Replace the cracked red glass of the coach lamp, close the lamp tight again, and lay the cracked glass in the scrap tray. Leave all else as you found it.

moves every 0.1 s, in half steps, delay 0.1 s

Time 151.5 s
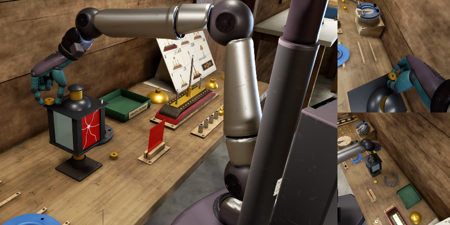C528 R425607463500600500401500484012t517527625i515564626m507544570r491539564l479540556e534541440

Rt498512497i502488497
hold
Rt497511498i502489497
Rt496511498i503489497
Rt496512498i505489497
Rt495513497i505488496
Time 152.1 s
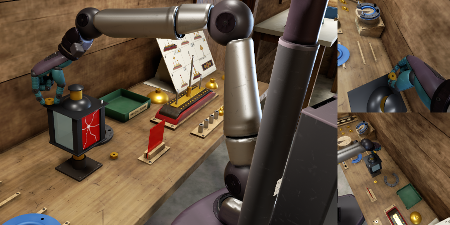C528 R425607462500600500401500485009t512529625i519563626m507544570r491539564l479540556e534541440

Rt496514498i504487497
Rt498515498i502487497
Rt500514498i501487497
Rt496504499i503497499
Rt496500500i504500500
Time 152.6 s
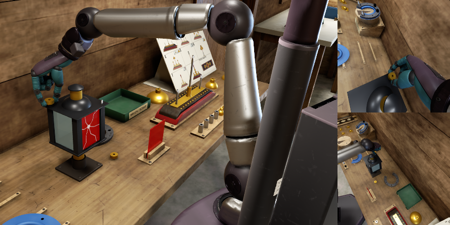C528 R425607463500600500401500485002t502534624i529558626m507544570r491539564l479540556e534541440

Rt495498500i504502500
Rt498497500i501503500
Rt505494500i495506500
Rt512492500i488508500
Rt516493500i486506500
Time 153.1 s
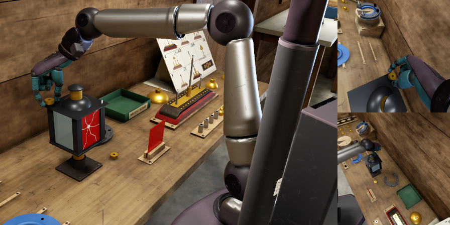C528 R425607463500600500401500484011t505528625i525564626m507544570r491539564l479540556e534541440

Rt512498499i490501499
Rt506505499i495495499
Rt502511498i500489498
Rt500512498i501488498
Rt498511498i502489498
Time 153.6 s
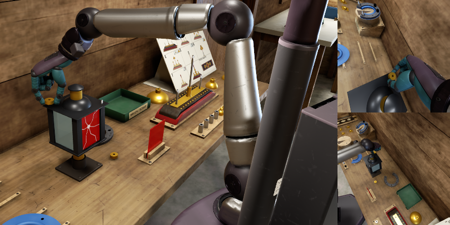C528 R425607463500600500401500484010t516529624i515563626m507544570r491539564l479540556e534541440

Rt497510498
Rt497511498i504489497
Rt496512498i504489497
Rt496513497i505488496
Rt496514497i504488496
Rt497514498i503487497
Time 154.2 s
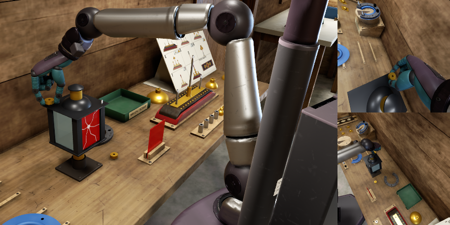C528 R425607463500600500401500485008t510530625i522562626m507544570r491539564l479540556e534541440

Rt499515498i501487497
hold
Rt496502500i503498500
Rt495499500i504501500
Rt496497500i503502500
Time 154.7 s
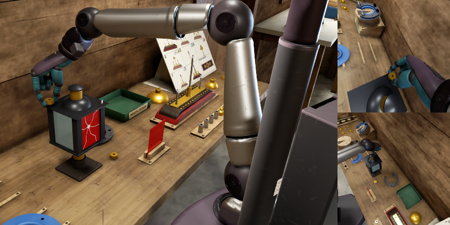C528 R425607463500600500401500485002t501534625i529558626m507544570r491539564l479540556e534541440

Rt502494500i498506500
Rt510492500i492508500
Rt515492500i486507500
Rt514496499i488503499
Rt508502499i493497499
